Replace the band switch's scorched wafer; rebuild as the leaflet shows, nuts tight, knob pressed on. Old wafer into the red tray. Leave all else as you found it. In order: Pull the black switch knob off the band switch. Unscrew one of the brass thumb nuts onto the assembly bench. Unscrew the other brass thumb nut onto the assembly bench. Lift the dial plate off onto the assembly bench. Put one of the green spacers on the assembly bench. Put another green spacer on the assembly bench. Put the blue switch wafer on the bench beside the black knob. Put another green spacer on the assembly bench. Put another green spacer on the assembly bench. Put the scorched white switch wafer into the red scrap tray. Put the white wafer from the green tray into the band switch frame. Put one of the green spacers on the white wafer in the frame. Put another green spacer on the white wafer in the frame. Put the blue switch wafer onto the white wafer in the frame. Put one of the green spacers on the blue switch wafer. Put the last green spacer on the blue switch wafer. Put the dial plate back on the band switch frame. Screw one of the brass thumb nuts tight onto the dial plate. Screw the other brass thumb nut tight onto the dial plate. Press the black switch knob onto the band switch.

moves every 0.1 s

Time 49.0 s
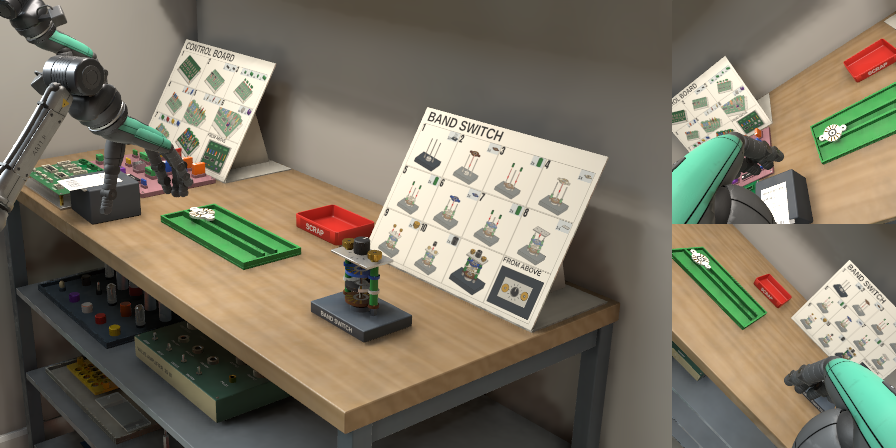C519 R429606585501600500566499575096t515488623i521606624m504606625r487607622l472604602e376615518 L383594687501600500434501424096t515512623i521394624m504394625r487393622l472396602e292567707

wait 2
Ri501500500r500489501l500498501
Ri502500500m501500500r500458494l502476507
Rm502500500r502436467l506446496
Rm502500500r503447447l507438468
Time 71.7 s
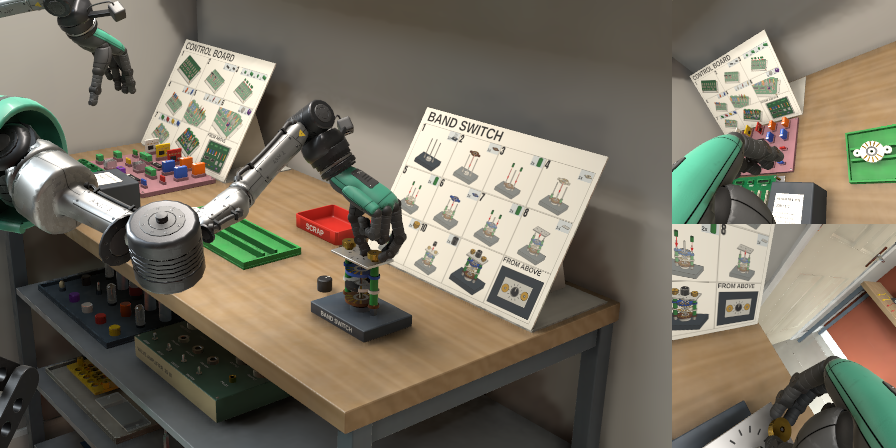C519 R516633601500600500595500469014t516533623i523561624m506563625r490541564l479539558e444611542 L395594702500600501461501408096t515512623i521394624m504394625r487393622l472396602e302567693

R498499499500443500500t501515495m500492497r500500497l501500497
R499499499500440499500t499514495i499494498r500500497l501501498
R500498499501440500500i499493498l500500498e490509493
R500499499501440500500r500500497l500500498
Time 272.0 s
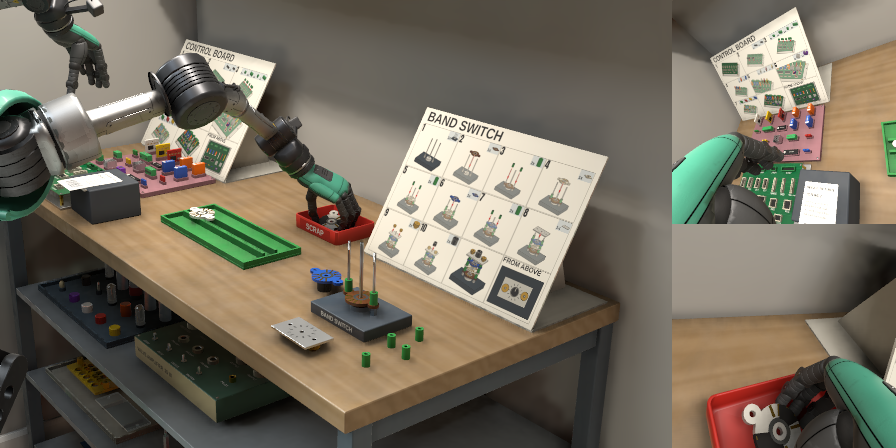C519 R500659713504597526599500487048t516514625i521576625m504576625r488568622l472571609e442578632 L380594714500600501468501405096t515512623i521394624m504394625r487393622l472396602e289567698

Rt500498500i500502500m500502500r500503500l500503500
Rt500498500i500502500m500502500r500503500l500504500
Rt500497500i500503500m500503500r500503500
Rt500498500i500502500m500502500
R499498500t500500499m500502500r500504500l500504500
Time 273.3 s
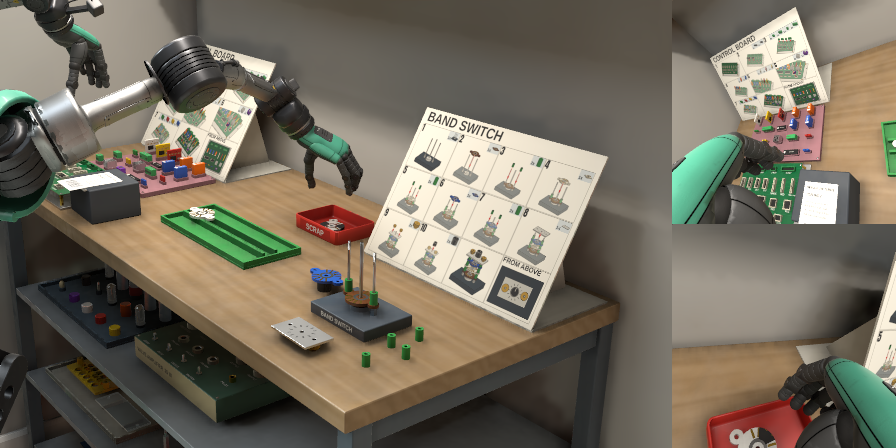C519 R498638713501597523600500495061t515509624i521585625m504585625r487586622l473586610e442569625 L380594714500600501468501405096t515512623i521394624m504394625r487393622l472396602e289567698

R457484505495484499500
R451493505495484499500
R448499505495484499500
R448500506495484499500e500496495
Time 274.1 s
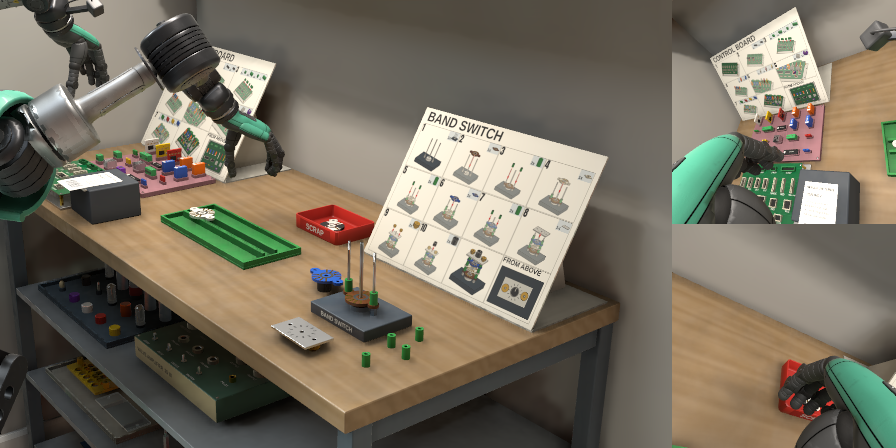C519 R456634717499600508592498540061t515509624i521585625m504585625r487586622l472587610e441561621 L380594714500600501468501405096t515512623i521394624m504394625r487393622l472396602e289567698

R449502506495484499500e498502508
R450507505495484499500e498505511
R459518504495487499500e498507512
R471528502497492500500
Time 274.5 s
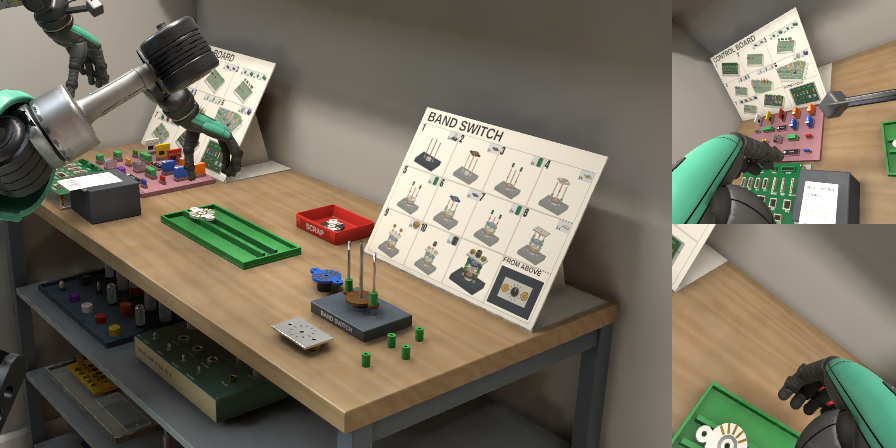C519 R438636719500600502582499557061t515509624i521585625m504585625r487586622l472587610e440563625 L380594714500600501468501405096t515512623i521394624m504394625r487393622l472396602e289567698

R485529501
R494522500500499501500
R499512500
hold
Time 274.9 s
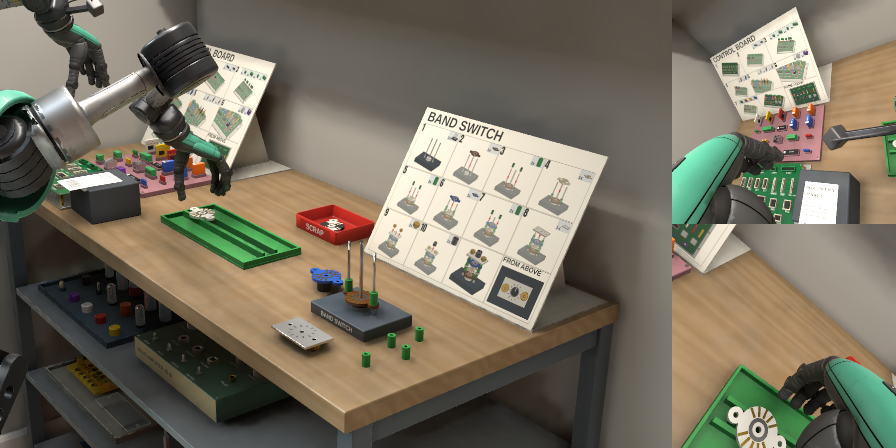C519 R432647719500600500579501561061t515509624i521585625m504585625r487586622l472587610e439565629 L380594714500600501468501405096t515512623i521394624m504394625r487393622l472396602e289567698

hold
hold
R502506502
R504514504
R504521504
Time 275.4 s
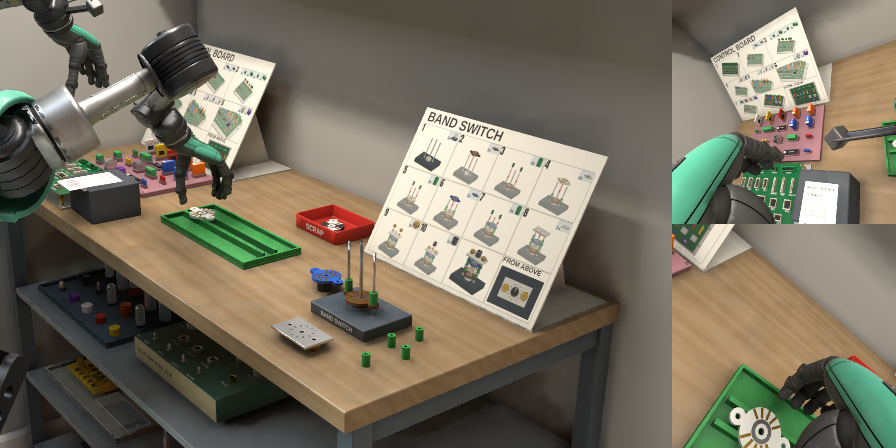C519 R433650720499600500579501561061t515509624i521585625m504585625r487586622l472587610e439567630 L380594714500600501468501405096t515512623i521394624m504394625r487393622l472396602e289567698

R503522503
R502520501
R501516500
R500509500
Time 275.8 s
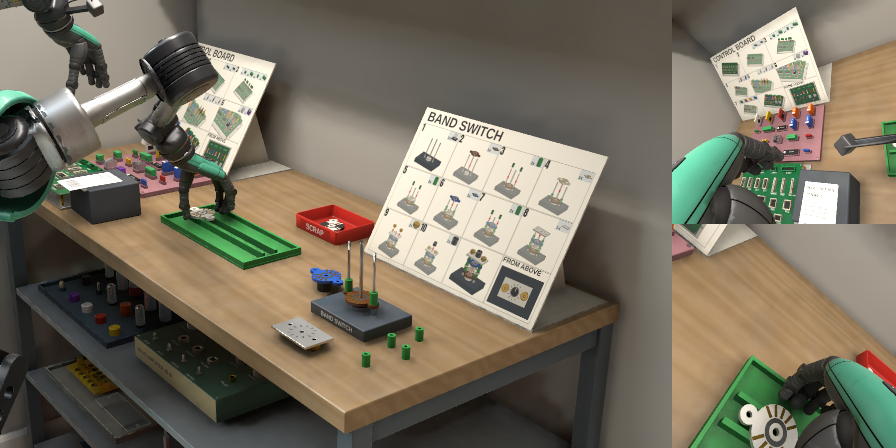C519 R434658721499600500579501561061t515509624i521585625m504585625r487586622l472587610e438570633 L380594714500600501468501405096t515512623i521394624m504394625r487393622l472396602e289567698

hold
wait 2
R500500500
R500501500
R500503499
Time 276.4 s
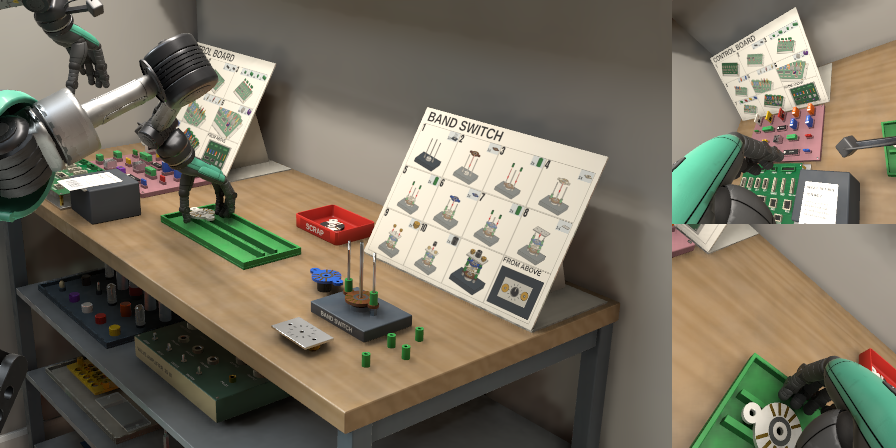C519 R434659721499600500579501561061t515509624i521585625m504585625r487586622l472587610e438570634 L380594714500600501468501405096t515512623i521394624m504394625r487393622l472396602e289567698

R500503499
R500503500
R500499500
Rm501501500
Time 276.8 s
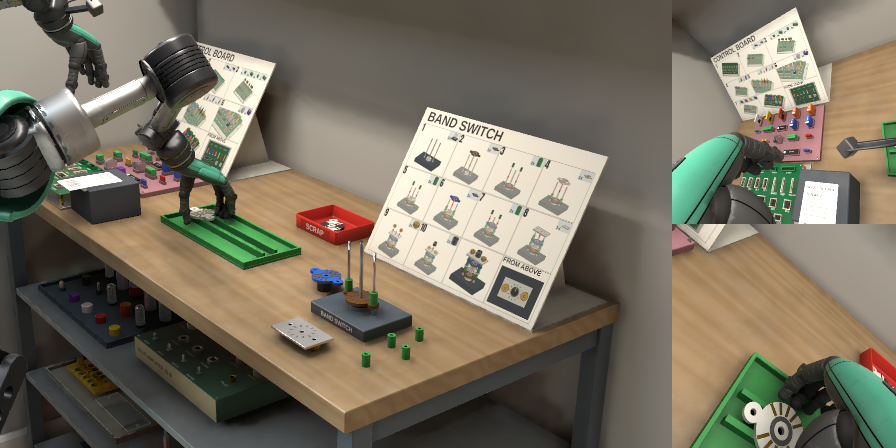C519 R434660721500600500579500561061t515509624i521585625m504585625r487586622l472587610e438571634 L380594714500600501468501405096t515512623i521394624m504394625r487393622l472396602e289567698

hold
hold
hold
hold
R497495500500500499500
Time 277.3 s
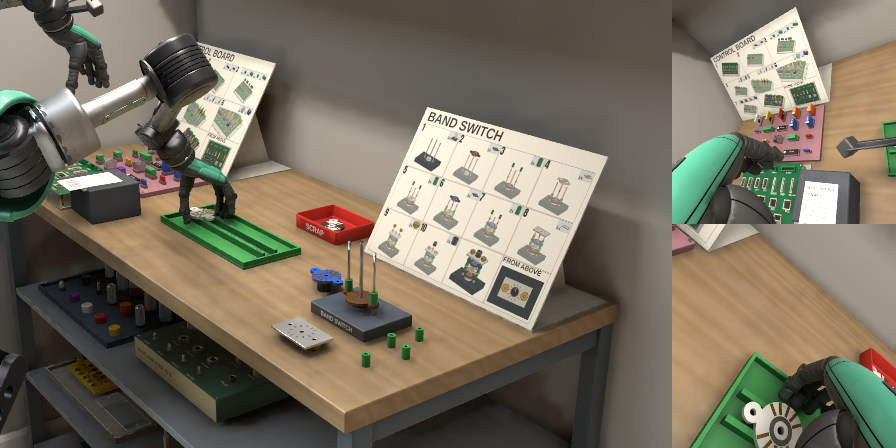C519 R434660721500600500579500561062t515509624i521585625m505585625r487586622l472587610e438571634 L380594714500600501468501405096t515512623i521394624m504394625r487393622l472396602e289567698

R495491500t500503500i500497500m500497500r500497500l500498500
R495492500t500508500i500491500m499492500r500492500l500493500
R498497500500499500500t500512500i500488500m499488500r500488500l500489500
Rt501503500i500499500m500499500r500495500l500495499
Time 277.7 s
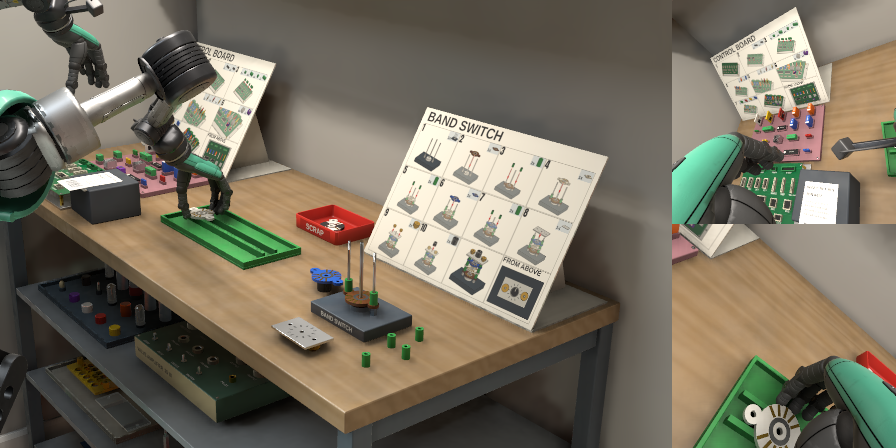C519 R433657721500600500579500562046t515516625i521577626m504577625r487577622l472579610e438569634 L380594714500600501468501405096t515512623i521394624m504394625r487393622l472396602e289567698

Rt501507499i499497500m500499500r500495500l500496499
Rt501511498i499496499m500499499
Rl500498500
Rt500510498i500493499m500495499r500497500l500497500
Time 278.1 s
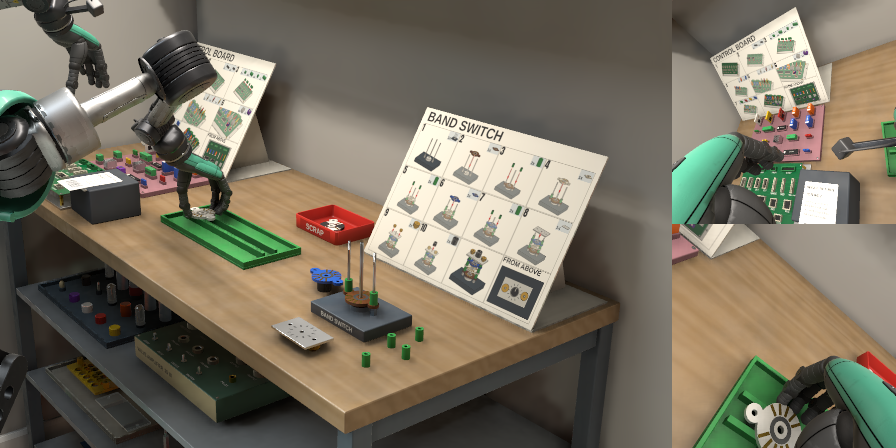C519 R433657721500600500579500562045t515518624i521578625m504579625r487574622l472576609e438569634 L380594714500600501468501405096t515512623i521394624m504394625r487393622l472396602e289567698

Rt500510499
Ri500492499
hold
hold
R499491500
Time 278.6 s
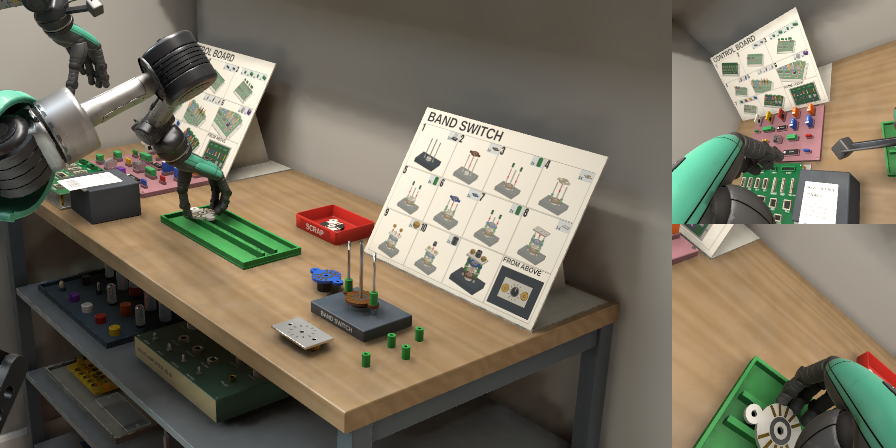C519 R433657721500600500579500562045t515518624i521577625m504578625r487572622l473574609e438569634 L380594714500600501468501405096t515512623i521394624m504394625r487393622l472396602e289567698

R500482499e505498491
R505475494t501510499i500494500m500496500r500502500l500501500e511502483
R511474486t501510498i500494499m500496500r500497500l500497500
R520472476
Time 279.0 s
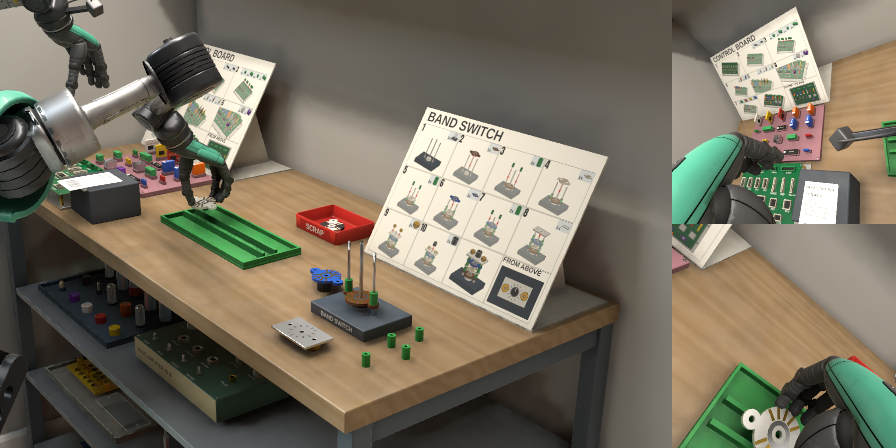C519 R434650720500600500579500562038t515522624i521574625m504576625r487573622l472574609e441569627 L380594714500600501468501405096t515512623i521394624m504394625r487393622l472396602e289568698

R528470468t501511498i499493499m501495499r500496500l500496500
R532469462
R533468461500500500500
R532468461
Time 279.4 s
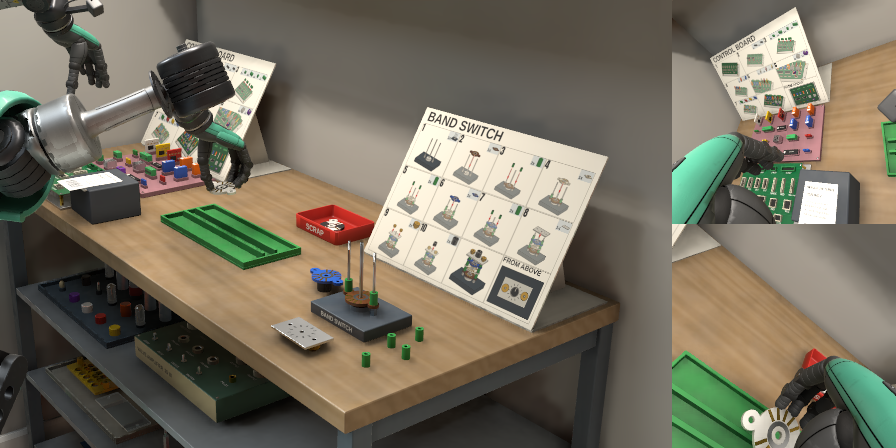C519 R447636704500600501579499562038t515521624i521573625m504575625r487568622l472570609e448569607 L380594714500600501468501405096t515512623i521394624m504394625r487393622l472396602e289567698

R533470460t501509499i500496500m500497500
R533473458t501507499i500497500
R533478455t501505499m500498500
R532484452t501503499i500498499
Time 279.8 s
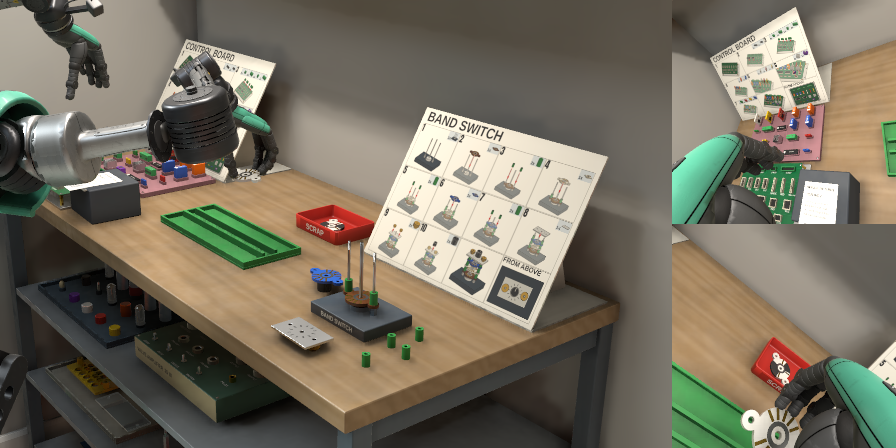C519 R461625686500600501579500561038t515521625i521573626m504575626r487568622l472570609e452583585 L380594714500600501468501405096t515512623i521394624m504394625r487393622l472396602e289567698

R531489449500500499500e496567463
R531492448t501502500i500499500e489566471
R532494446t501504500i500498500
R531493448t501509499i500496500
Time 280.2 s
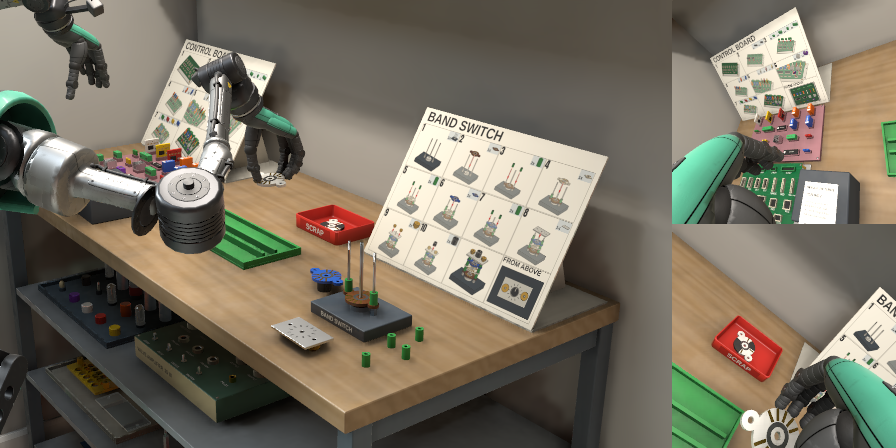C519 R472621667500600501579499561039t515520624i521573625m504574625r487568622l472570609e448610572 L380594714500600501468501405096t515512623i521394624m504394625r487393622l472396602e289567698

R532494447t500508499
R532493446t500507499m500497500r500499500l500499500
R532493446t500505499i500497499
R532494446t500504499m500497499
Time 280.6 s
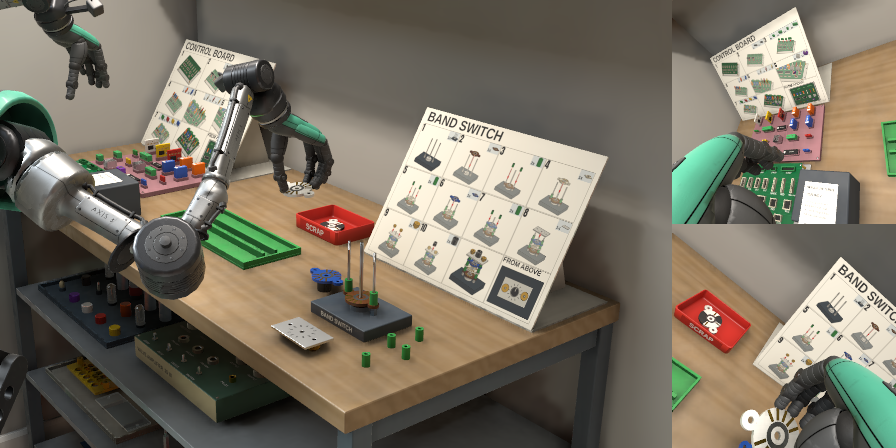C519 R486619643500600501579499562038t515521625i521573625m504574626r487568622l472570609e441625567 L380594714500600501468501405096t515512623i521394624m504394625r487393622l472396602e289567698

R533495447t500503499m500498499
R534496448499501499500i500499500e493504491
R535497449t500503500
R535499453t501506499i499498500
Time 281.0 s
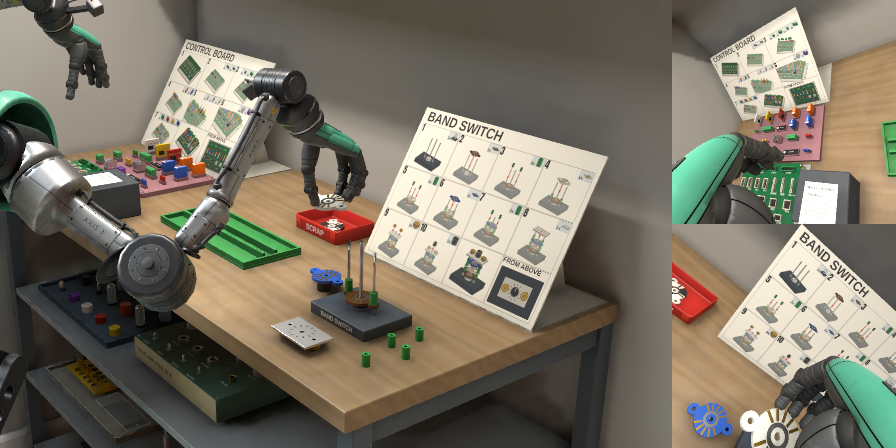C519 R498618624500600501579499561038t515520624i522573625m504574625r487568622l472569609e438628564 L380594714500600501468501405096t515512623i521394624m504394625r487393622l472396602e289567698

R533501459t501508499m500498500
R526501469t501506499
R518500479t500505500i500498500
R509499490t500504500
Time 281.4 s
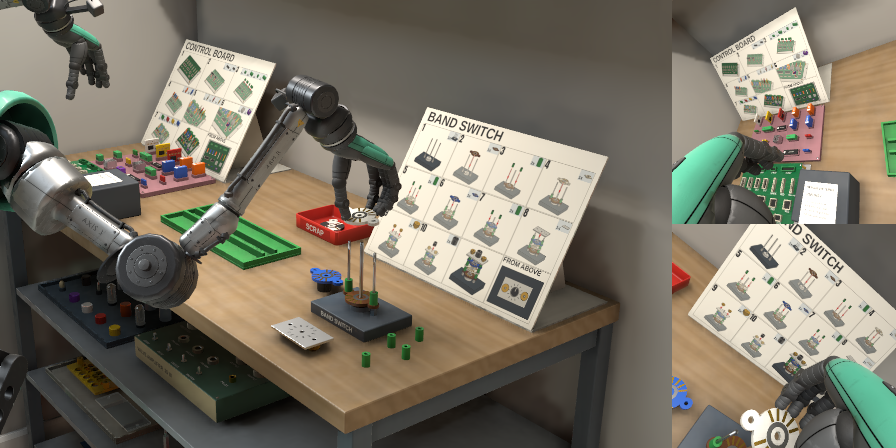C519 R511618608500600501579500561038t515520624i521573625m504574626r487568622l472569609e438627563 L380594714500600501468501405096t515512623i521394624m504394625r487393622l472396602e289567698

Rt500503500
hold
Ri500499500
R500500500m500499500
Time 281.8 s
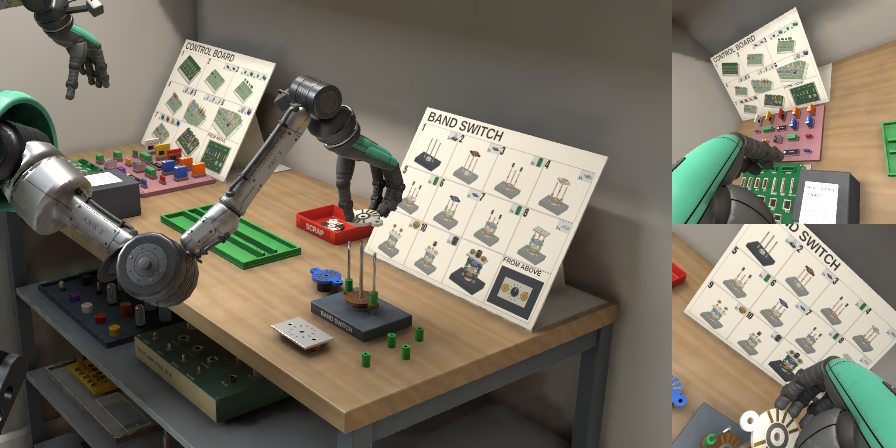C519 R512618607500600500579500561038t515520625i521573625m504574626r487568622l472569609e438627563 L380594714500600501468501405096t515512623i521394624m504394625r487393622l472396602e289567698

R500505501498502502500t500502500
R500510501496503504500
R501512502495504505500t500502499
R501512502495504505500
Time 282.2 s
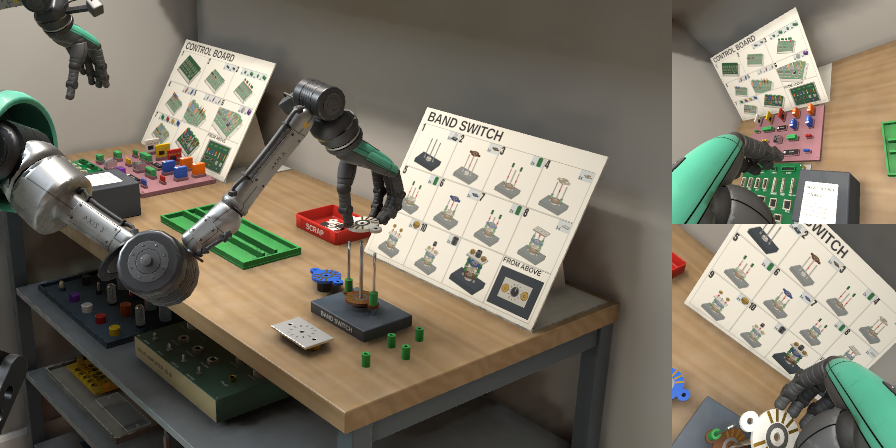C519 R512622607496600496581506558038t515520625i521573626m504574626r487568622l472569609e439626563 L380594714500600501468501405096t515512623i521394624m504394625r487393622l472396602e289567698

R501511502497503503500
R500510501498501502500
R500509500
R500507500500500500500
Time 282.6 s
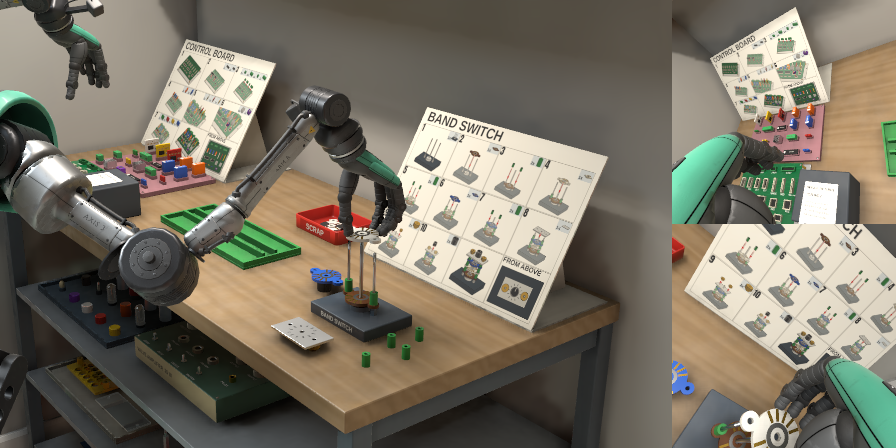C519 R512626608492599492582511556039t515520624i521573626m504574626r487568622l472569609e439626563 L380594714500600501468501405096t515512623i521394624m504394625r487393622l472396602e289567698

R500504500
hold
hold
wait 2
R500500501500501500500
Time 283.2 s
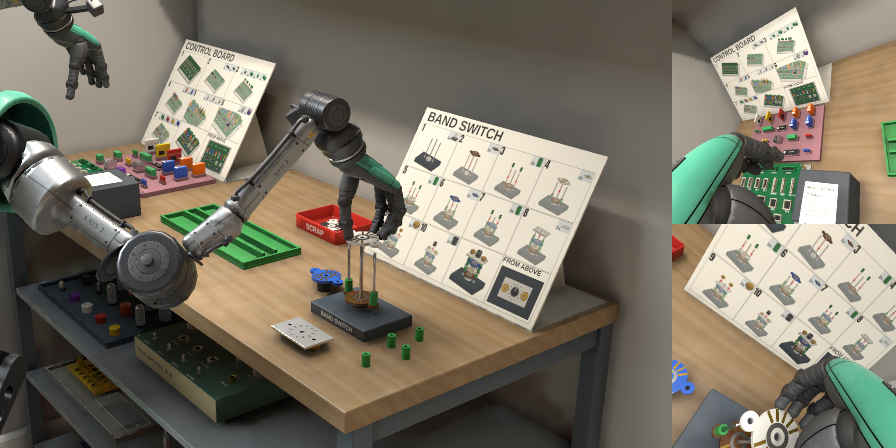C519 R512627608492599493582511556039t515520624i521573626m504574626r487568622l472569609e438626563 L380594714500600501468501405096t515512623i521394624m504394625r487393622l472396602e289567698

R501501501
hold
R500500500
R500500500
R500501500
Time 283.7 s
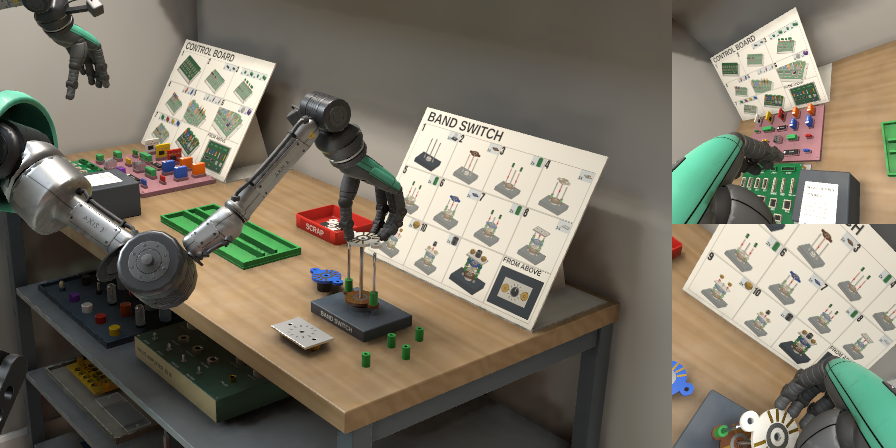C519 R512628608492599493583511555039t515520624i521573626m504574626r487568622l472569609e438626563 L380594714500600501468501405096t515512623i521394624m504394625r487393622l472396602e289567698

hold
R499501500
R499501500
hold
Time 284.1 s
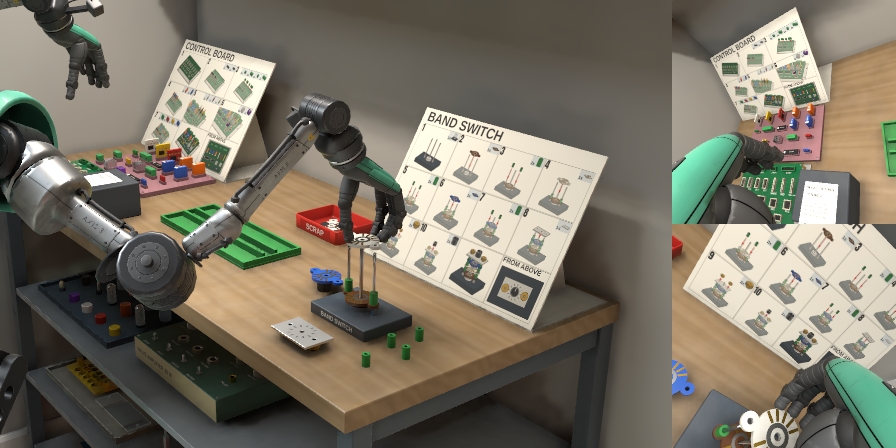C519 R512628608492599493583511555039t515520624i521573626m504574626r487568622l472569609e438627563 L380594714500600501468501405096t515512623i521394624m504394625r487393622l472396602e289567698

R500501500
hold
R500500500
R500499500
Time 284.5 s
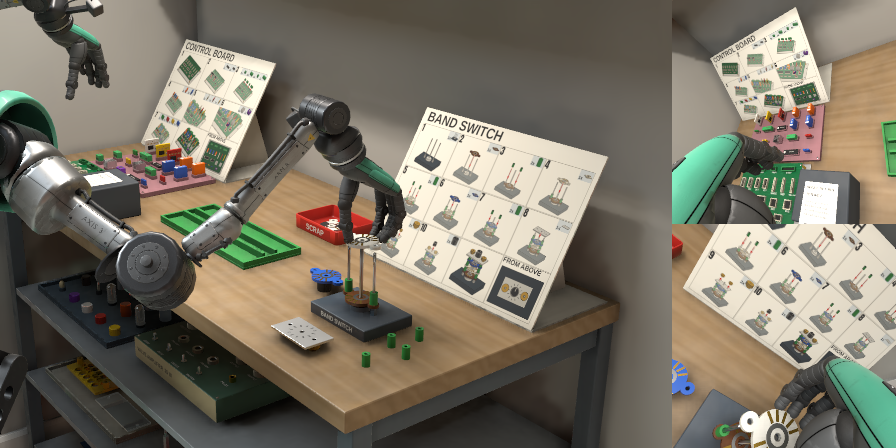C519 R512629608492599493583511555039t515519624i521573626m504574626r487568622l472569609e438627563 L380594714500600501468501405096t515512623i521394624m504394625r487393622l472396602e289567698

hold
hold
hold
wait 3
R500500499
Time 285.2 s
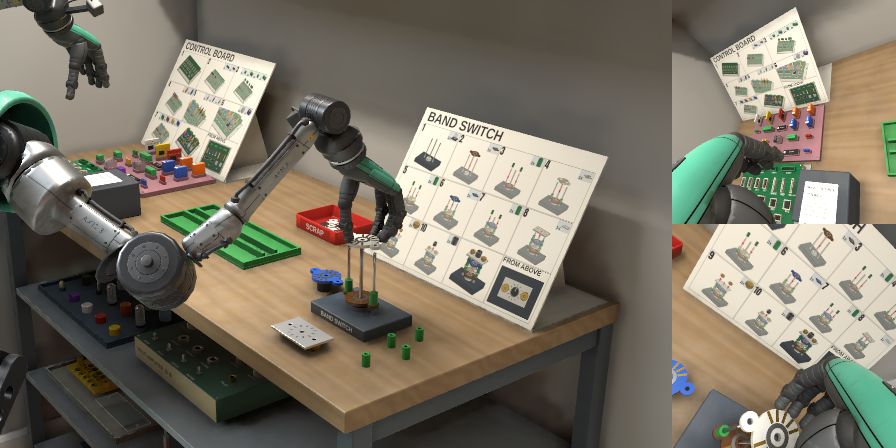C519 R512628608492599493583511555039t515519624i521573626m504574626r487568622l472569609e438627563 L380594714500600501468501405096t515512623i521394624m504394625r487393622l472396602e289567698

hold
hold
R500501500
hold
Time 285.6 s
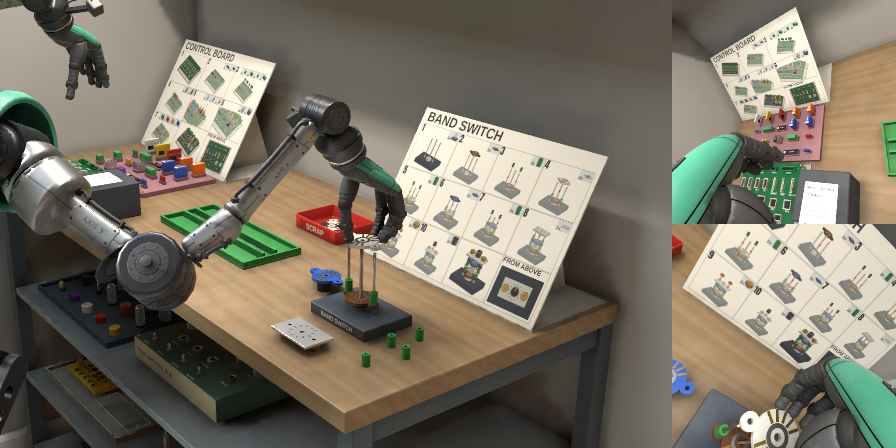C519 R512629608492599493583511555039t515519624i521573626m504574626r487568622l472569609e438627563 L380594714500600501468501405096t515512623i521394624m504394625r487393622l472396602e289567698

R500501500
R500500500
hold
hold
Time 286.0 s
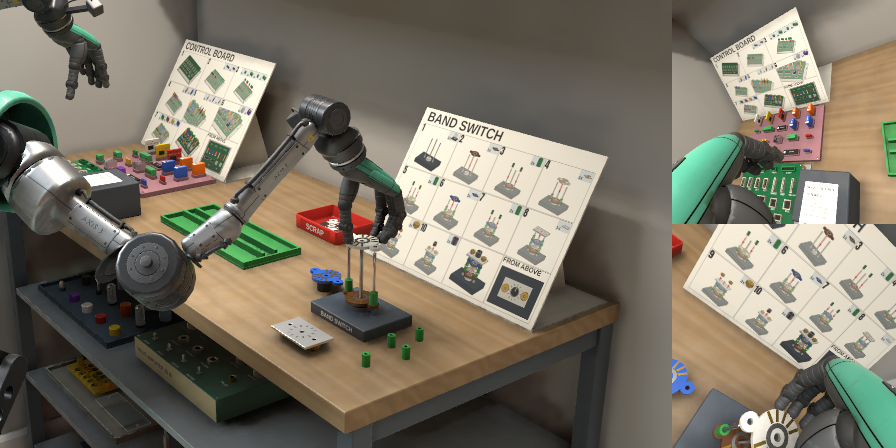C519 R512629608492599493583511555039t515519624i521572626m504573626r487568622l472569609e438627563 L380594714500600501468501405096t515512623i521394624m504394625r487393622l472396602e289567698

hold
hold
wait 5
R500500500
R500501500
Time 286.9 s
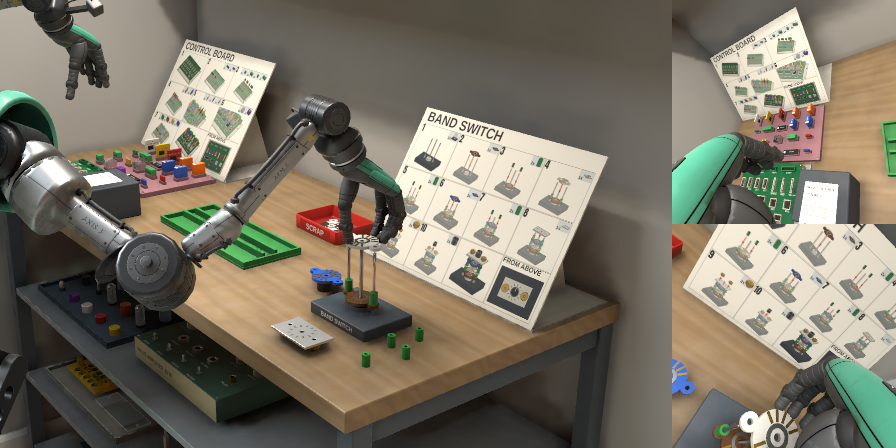C519 R512629608492599493583511555039t515519624i521572626m504573626r487568622l472569609e438627563 L380594714500600501468501405096t515512623i521394624m504394625r487393622l472396602e289567698

hold
R500501500
R500501500
hold
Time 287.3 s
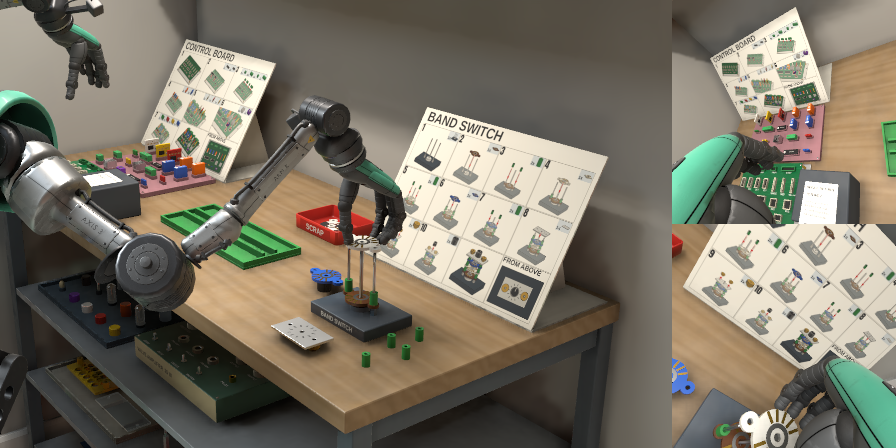C519 R512629608492599493583511555039t515519624i521572626m504573626r487568622l472569609e438627563 L380594714500600501468501405096t515512623i521394624m504394625r487393622l472396602e289567698

R500501500
R500501500
R500501500
R500501500
